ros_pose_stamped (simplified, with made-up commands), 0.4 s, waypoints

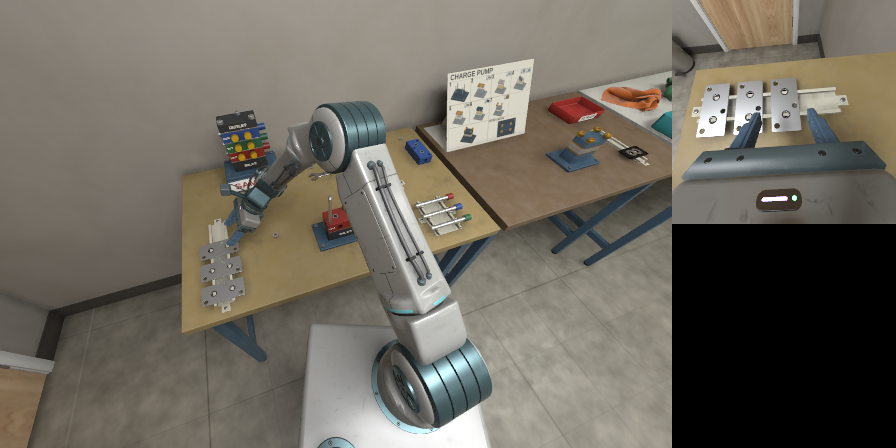R 439 489 80, -26 66 -71, 93 36 0, 66. Base. Camera -3 153 733, 59 2 -80, 3 -100 0
pose: {position: {x: 0.4387, y: 0.4893, z: 0.0797}, orientation: {x: -0.522, y: -0.763, z: -0.215, w: 0.315}}
gripper: {position: 0.0659}
base: {forward: 0.0000, left: 0.0000, turn_left: 0.000}

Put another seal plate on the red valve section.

pose: {position: {x: 0.4395, y: 0.4893, z: 0.0240}, orientation: {x: -0.521, y: -0.762, z: -0.219, w: 0.317}}
base: {forward: 0.0001, left: 0.0000, turn_left: 0.000}
